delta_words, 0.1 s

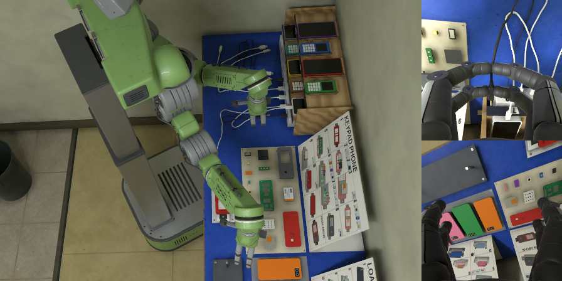R 25 1521 428, 0 100 0, 29 0 96, 126, tips 18 -74 147, 18 74 147, -18 74 147, -18 -74 147. L 73 1590 926, 1 100 4, -7 -4 100, 0, tips 18 6 130, 18 -7 131, -18 -10 130, -18 10 130. Base. Camera 2527, -6 88 46, 100 6 0

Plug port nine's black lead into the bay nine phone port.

R right 0 tipaway 0i500500500m500500500r500500500 L left 7 up 9 away 50 cw 2 tipleft 1t500490493i500516490m500515491r500485491 B500500500
